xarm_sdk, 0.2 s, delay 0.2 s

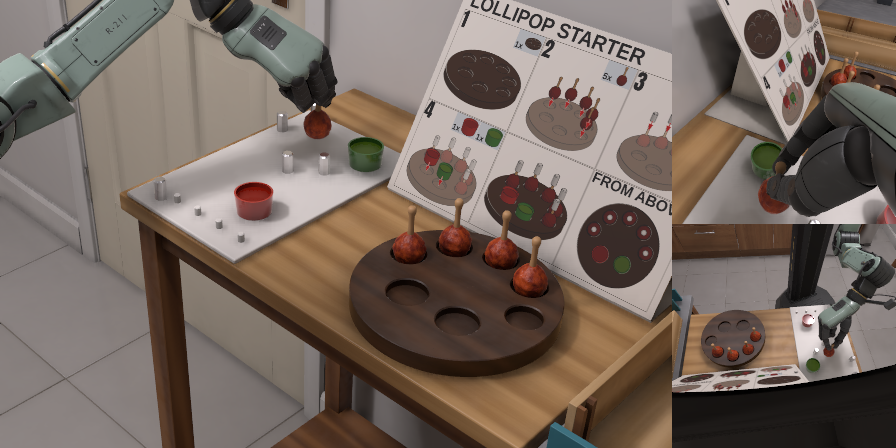R 628 -383 952, 45 -12 -88, -27 -96 0, 0, tips 19 46 148, 22 68 150, 8 53 83, -13 49 73. Camera -548 -942 1602, 76 34 -56, 42 -91 2
arm.set_servo_cartesian([627.7, -383.5, 952.4, -179.9, -27.9, -15.6])
arm.set_gripper_position(0)
arm.move_thumb(19.4, 46.0, 148.3)
arm.move_index(21.9, 68.2, 150.1)
arm.move_middle(8.0, 52.7, 82.6)
arm.move_ring(-13.3, 48.6, 73.3)

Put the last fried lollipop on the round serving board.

arm.set_servo_cartesian([578.7, -460.9, 974.4, -180.1, -28.2, -21.5])
arm.move_thumb(20.5, 51.2, 147.2)
arm.move_index(22.7, 63.0, 148.5)
arm.move_middle(8.1, 52.7, 78.5)
arm.move_ring(-13.3, 49.6, 71.2)
